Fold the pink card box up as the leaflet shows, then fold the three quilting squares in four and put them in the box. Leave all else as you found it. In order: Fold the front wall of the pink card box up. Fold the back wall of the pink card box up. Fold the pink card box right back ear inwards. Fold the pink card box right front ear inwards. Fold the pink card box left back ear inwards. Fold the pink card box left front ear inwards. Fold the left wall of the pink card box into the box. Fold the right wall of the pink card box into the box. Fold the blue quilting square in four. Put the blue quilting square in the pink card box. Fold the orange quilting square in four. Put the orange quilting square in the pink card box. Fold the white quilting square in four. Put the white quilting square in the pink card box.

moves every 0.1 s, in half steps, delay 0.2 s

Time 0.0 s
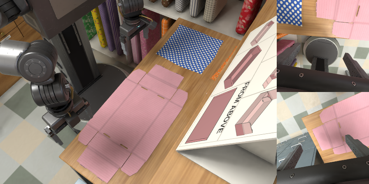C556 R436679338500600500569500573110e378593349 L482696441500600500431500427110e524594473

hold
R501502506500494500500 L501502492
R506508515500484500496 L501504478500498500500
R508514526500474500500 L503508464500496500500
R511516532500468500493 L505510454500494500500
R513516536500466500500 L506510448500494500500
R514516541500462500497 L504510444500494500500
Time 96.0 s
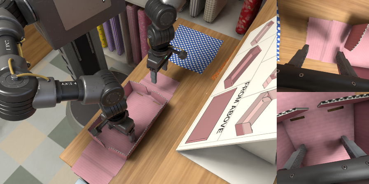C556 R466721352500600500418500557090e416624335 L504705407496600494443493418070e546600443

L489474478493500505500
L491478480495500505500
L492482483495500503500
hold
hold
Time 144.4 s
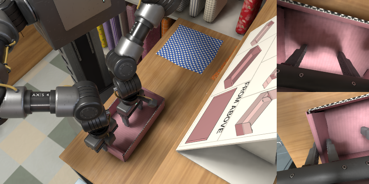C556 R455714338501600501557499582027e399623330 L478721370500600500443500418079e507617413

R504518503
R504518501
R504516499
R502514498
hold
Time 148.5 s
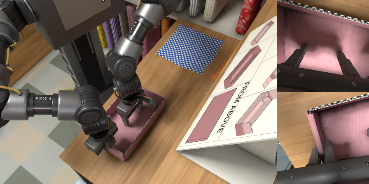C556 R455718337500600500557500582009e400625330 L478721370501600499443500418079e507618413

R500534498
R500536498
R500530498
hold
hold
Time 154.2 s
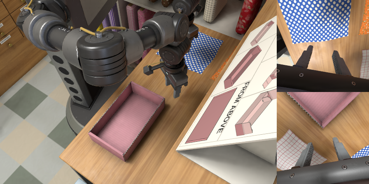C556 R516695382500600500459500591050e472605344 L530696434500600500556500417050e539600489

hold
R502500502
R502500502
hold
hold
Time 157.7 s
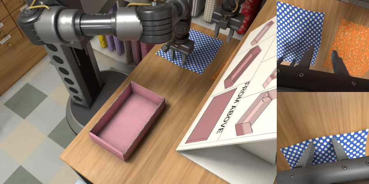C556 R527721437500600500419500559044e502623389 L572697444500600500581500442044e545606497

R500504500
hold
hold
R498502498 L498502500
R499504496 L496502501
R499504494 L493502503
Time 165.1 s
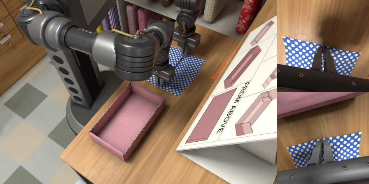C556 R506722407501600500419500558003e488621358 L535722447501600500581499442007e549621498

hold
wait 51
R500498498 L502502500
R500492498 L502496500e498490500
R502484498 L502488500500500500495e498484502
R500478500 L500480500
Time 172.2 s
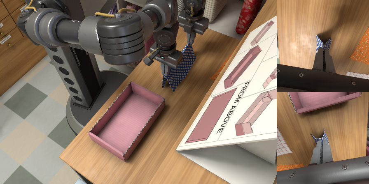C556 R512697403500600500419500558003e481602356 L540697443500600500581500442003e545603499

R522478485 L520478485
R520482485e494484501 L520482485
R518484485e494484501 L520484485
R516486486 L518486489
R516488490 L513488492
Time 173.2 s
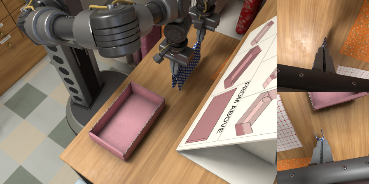C556 R519690398500600500419500558003e480597356 L548690438500600500581500442003e543600496

hold
hold
hold
hold
hold
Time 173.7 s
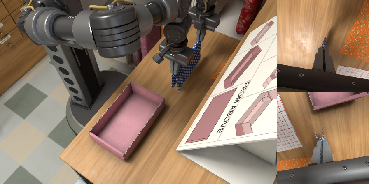C556 R519690398500600500419500558003e480597356 L548690438500600500581500442003e543600496

hold
hold
hold
R500506500498500498500 L498508500498500500500
R498516502499500496500 L496516501496500497500
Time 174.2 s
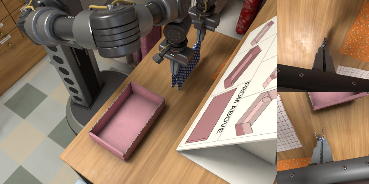C556 R519690398500600500419500558003e480597356 L548690438500600500581500442003e543600496

R495524503497500493500 L495524503497500495500
R495526505497500493500 L495526505497500493500
R493528505495500493500 L493528505495500493500
R491528507495500493500 L491528507495500493500
R489526508493500493500 L489526508495500491500
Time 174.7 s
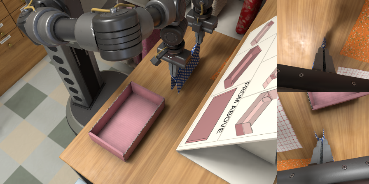C556 R518696399505600497419505558003e481600356 L546696439505600497581494442003e544603498

R486524510493500491500 L486526510495500491500
R482524513493500491500 L480524513493500491500
R478522515493500491500 L478522515491500491500
R477522517493500491500 L475522517491500491500
R475522517493500491500 L477522519493500491500e503508505
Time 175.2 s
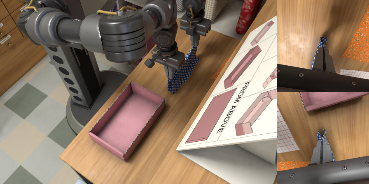C556 R514701402512599492420514558003e484603358 L542702442512599491580485443003e546606501

R475524518494500489500 L475526518493500491500e502508500
R475526517494500489500 L477526517493500491500
R475528517492498489500 L475528517493500491500
R477528517491500491500 L477528517492500489500
R479526517491500491500e529508549 L477526517492500489500
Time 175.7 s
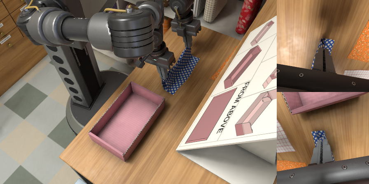C556 R508707405519597487421524557003e489607364 L537707445519597486579477444003e548608501

R477526517493500491500 L478524515494500489500
R478524515493500491500 L478524515495500491500
R480524515493500491500e528508559 L480524513495500491500
R482522511493500491500e524498566 L482522513493500493500
R482522513495500493500e522500568 L482522513493500493500
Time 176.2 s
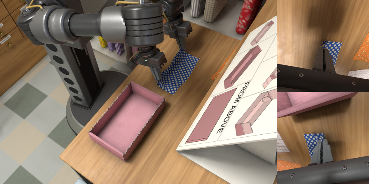C556 R503714409527594481424534555003e495610377 L532714449528594481577466445003e548613498

R482520513495500493500 L484522514495500493500
R484518512495500493500 L484518510497500493500
R487516508 L487516508497500493500
R489512506497500495500 L489512506
R493508505 L493508505
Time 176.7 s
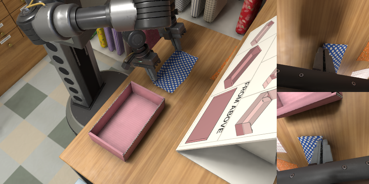C556 R500718412532592477425539554003e500612391 L528718452532592477575461447003e547617494

L498502502498500498500
hold
hold
hold
R500498500500500500510 L500500502500500500510
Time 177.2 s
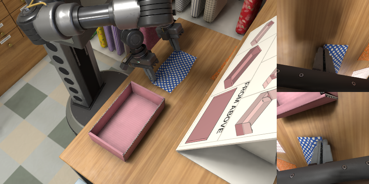C556 R499719412533591476426541553003e501613394 L527719452533591476574459447003e547618493

R498496502500500500517 L498498502500500500517
R498494502 L498496502
R498492502500500500522 L496492501500500500509
R495488503 L495488503
R491482505500500500525 L493482505502500500503
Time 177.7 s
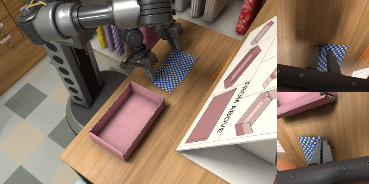C556 R498718413533591476426540553003e501612394 L527718453533591476574459447024e546618492

R489476508 L491476509502500502500
R487470508500500502512 L486470510502500502503
R489470508502500502500 L489470508
R491472505502500502500 L491472505502500502503
R496476501502498502500 L498474500502498502500
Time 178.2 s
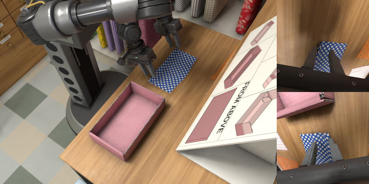C556 R496712414532592477425540553030e500606396 L525713455532592477575460447030e545612492

R500480500501494504503 L505476495499494504504
R504484501499488508500 L513480492499488506500
R506486499499482510500 L522480487499482508504
R509486497498476512500 L529480482499476510500
R509486497498472512504 L534480479496472512503e504484527
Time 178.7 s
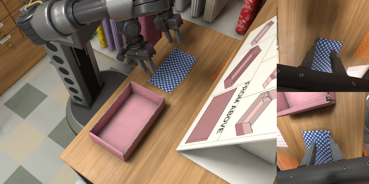C556 R496707415529593479419535546033e497601391 L527707453530593480581464454041e545607496

R509486497496470514500 L536482475494468513500e504486527
R510488498496466514500 L540482474494466513504
R512488498496464514500 L542484474494464513500
R512490498496462514500 L543486472494464513503
R512492498496464516500 L543488472494464511500
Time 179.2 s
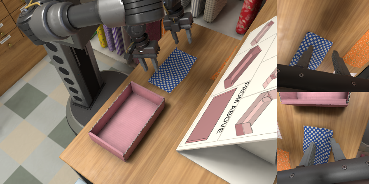C556 R498704414524596483407528524037e493600380 L535703448525595483593471476048e546604502

R512494498498464514503 L542490476494464511504
R512496500498466512500 L541492480493464509500
R512498500499466510500e491498480 L539496482493468509503
R514498504499468510500 L537500483493470507500
R515500506500468510500 L536502487493470505503
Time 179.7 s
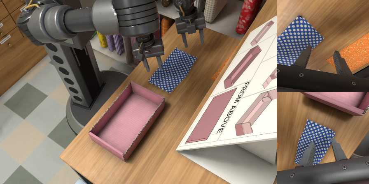C556 R501703413517598488402517492040e491600373 L546701441521597485598480508058e547606503

R517502511501468508500 L536504489493470505500
R521504511501468508500 L538504490493470505504
R524506514501468508503 L542504492493470505500
R528508518503466509500 L541506494493470505503
R527508520503466509500 L543506494493470505500
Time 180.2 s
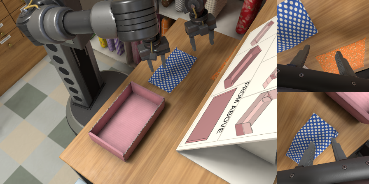C556 R506704416513599492406509467042e490601371 L555702438520597485593486533068e548609504

R527508520503466509500 L541508494493470503503
R529508521501466508500 L541508494493470503500
R529510523501466508500 L541508496493470503503
R529510523501468506500 L541508498493472503500
R527510522503470507500 L539508498493472503500
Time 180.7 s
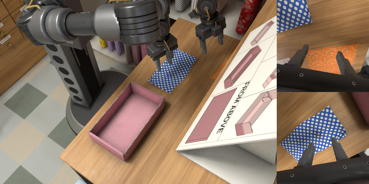C556 R513706420507600497419504442043e492605373 L565703437521597485582491556074e549613504

R527510520503470507500e509504520 L537508497493474503500
R525508520501472506500 L533506497493476503504
R524508518501474504500 L531506499495478503500
R522506517501478504500 L528506500496480501500
R518506513501482504500 L524504500496484501500
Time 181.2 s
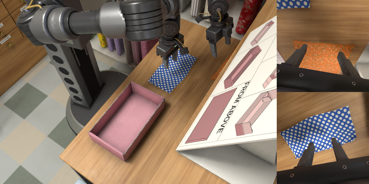C556 R519708425502600500435501424043e495607378 L573705436521597485569496572078e550617503

R515504510501486504500 L521504497496486501500
R509502507500490502500
R503502505
hold
hold
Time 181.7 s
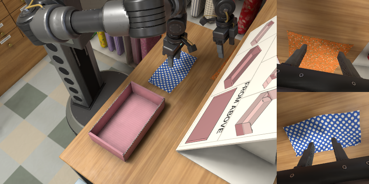C556 R521709427500600500442500419043e496608380 L576706435521597485563498577078e550619502

hold
R502510500500500500503
R502520498500500500506
R502532498
R505534497
R504534499
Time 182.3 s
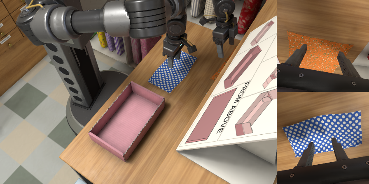C556 R521712426500600500442500419049e497610380 L576706435521597485564498577078e550619503

R502530498
R500524500
R500520500
R502516500
R502514500
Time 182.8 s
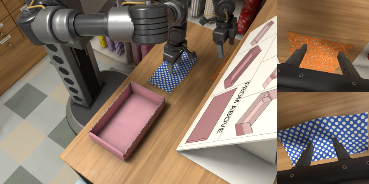C556 R522719426500600500442500419049e498616380 L576706435521597485564498577078e550619503

R502512500
R500510500
R500506500
hold
hold
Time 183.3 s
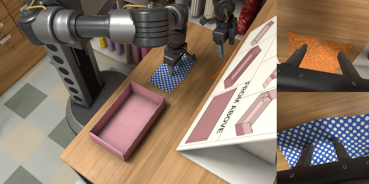C556 R522722426500600500442500419049e499617381 L576706435521597485564498577078e550619502

R500504500500500500495
hold
hold
hold
R500504502500500500495
hold
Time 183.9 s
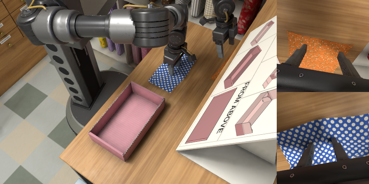C556 R522722426500600500442500419045e499617381 L576706435521597485564498577078e550619502

R500504500
hold
R500504500500500500495
hold
hold
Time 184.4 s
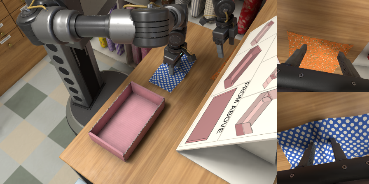C556 R522722426500600500442500419035e499617381 L576706435521597485564498577078e550619502

hold
R500504502500500500495
hold
R500504500500500502497
R500504500500500502490
R500504500500500500497
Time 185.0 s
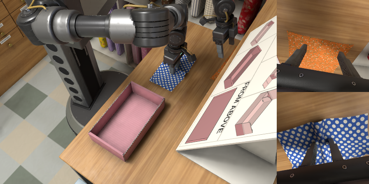C556 R522722426500600500442500419022e499617381 L576706435521597485564498577078e550619502

hold
hold
hold
R498504500500500500495
hold
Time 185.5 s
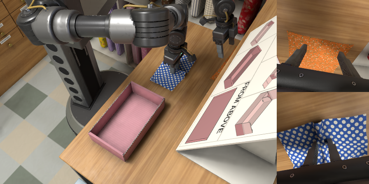C556 R522722426500600500442500419025e499618381 L576706435521597485564498577078e550619502

R500504500
hold
R500504500500500502495
hold
hold
R500504502
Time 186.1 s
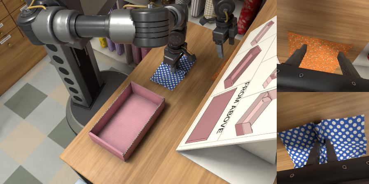C556 R522722426500600500442500419016e499618381 L576706435521597485564498577078e550619502

R500504502500500500494
R500504500
hold
hold
R500504500500500500497
hold
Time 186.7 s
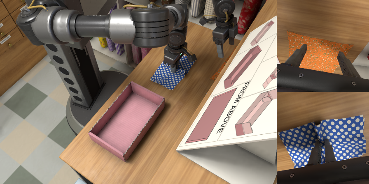C556 R522721426500600500442500419011e499618381 L576706435521597485564498577078e550619502

R500504500500500500495
hold
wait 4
R500498500
R498492500
R498484500
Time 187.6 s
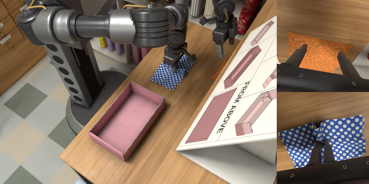C556 R522721426500600500442500419009e499617381 L576706435521597485564498577078e550619502

R500478502
R500474502
R500474500
R500472500
R498472500e494472501
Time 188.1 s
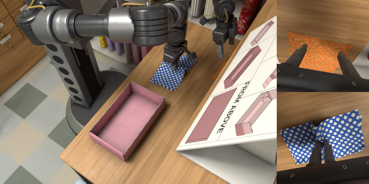C556 R522717426500600500442500419009e498614380 L576706435521597485564498577078e550619502

R498470502
R498466500
R496464497
R495462495
R493462495
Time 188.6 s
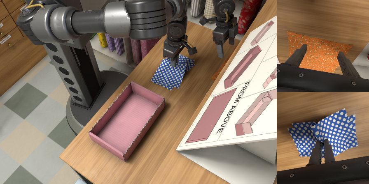C556 R521709425500600500442500419009e496607379 L576706435521597485564498577078e550619502

R493460493
R491458493
R489458492
R491458491
R489458490
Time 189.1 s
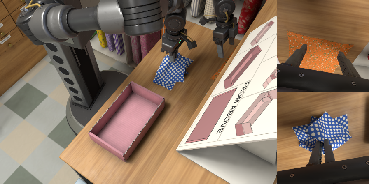C556 R520700424500600500442500418009e492600377 L576706435521597485564498577078e550619502

R488460486
R482460483
R479458479
R477458476
R476460472e465464475
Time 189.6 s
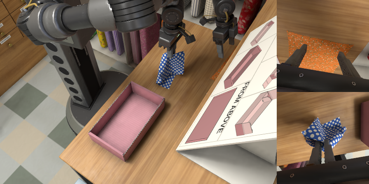C556 R516690421500600500442500419009e487593372 L576706435521597485564498577078e550619502

R478462472
R479468477
R482474483
R489486490
hold
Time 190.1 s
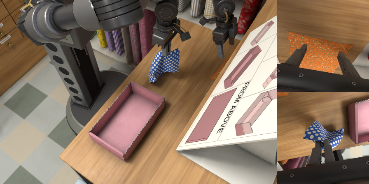C556 R511682414500600500442500419009e480587366 L576706435521597485564498577078e550619502

hold
hold
hold
hold
hold
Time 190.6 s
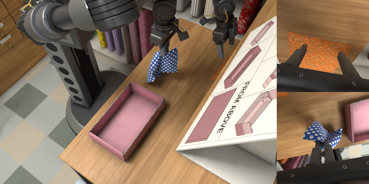C556 R510680413500600500442500419009e479586366 L576706435521597485564498577078e550619502

hold
hold
hold
hold
hold
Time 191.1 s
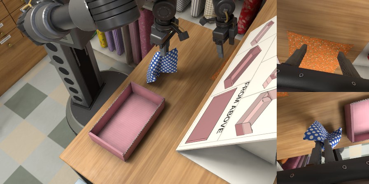C556 R510680413500600500442500419009e479586366 L576706435521597485564498577078e550619502

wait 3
R496494512
R492488523498500498500
R487482532
R484478536497500495500
R482478540
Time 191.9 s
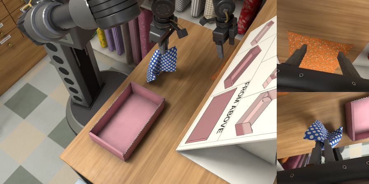C556 R509679417501600499442500419009e479584368 L576706435521597485564498577078e550619502

R481476544496500497500
R481478544498502498500
R483478544497500495500
R486480540497500495500
R489482535497500495500
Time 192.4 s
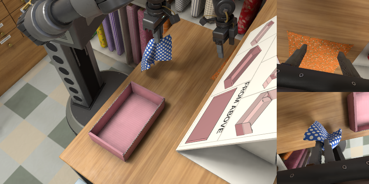C556 R505673427504600497442500419009e480579376 L576706435521597485564498577078e550619502

R494486529497500495500
R501492522497500493500
R506502517495500493500
R508512511495500491500
R511522510493500491500
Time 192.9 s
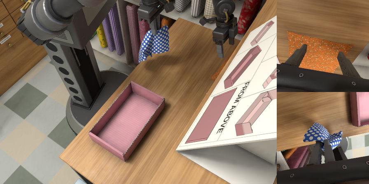C556 R503671433509599494442500419009e480576383 L576706435521597485564498577078e550619502

R511530510492500489500
R511536508490500488500e519508545
R509538505490500486500
R512538500490500486500
R515536496490500484500
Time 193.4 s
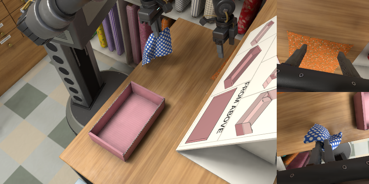C556 R506678435518598487442500419009e484578392 L576706435521597485564498577078e550619502

R522536487490500484500
R527538484490500484500
R532542476488500484500
R536540475488500484500
R536538475488500484500
